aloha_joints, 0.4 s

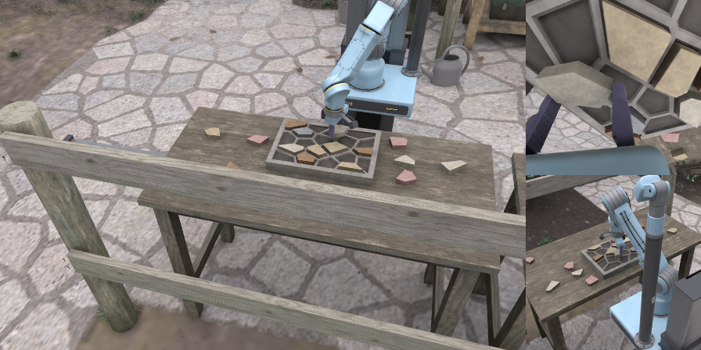R joints -21 38 -38 116 24 45 55, 507 -57 89, 0 -1 -100, 96 -30 0, 62. Torso joints 521. Base. Camera 1862 172 1184, -68 -26 -69, -30 95 -6
[-0.366, 0.655, -0.658, 2.027, 0.425, 0.780, 0.966, 0.86, 0.521, 0.000, 0.000, 0.000]

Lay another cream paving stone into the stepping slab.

[-0.211, 0.783, -0.774, 1.848, 0.472, 0.961, 1.180, 0.74, 0.520, 0.000, 0.000, 0.000]
